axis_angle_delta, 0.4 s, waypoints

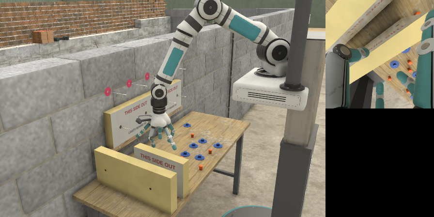R 472 312 252, 0 0 -100, -9 -100 0, 75, tips 0 -46 147, 110 -35 132, 27 37 146, -27 37 146, -111 -36 131. Base. Camera -205 1345 882, 50 -79 -35, -85 -53 -2

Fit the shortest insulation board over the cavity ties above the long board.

position: -0.2 -0.1 -5.8; rotation: 0.11 0.99 0.04 0.5; gripper: 7.5; thumb: 0.0 0.0 0.0; index: 0.3 -0.1 -0.4; middle: 0.0 0.0 0.0; ring: 0.0 0.0 0.0; little: -0.2 -0.1 -0.2
base: 0.0 0.0 0.0
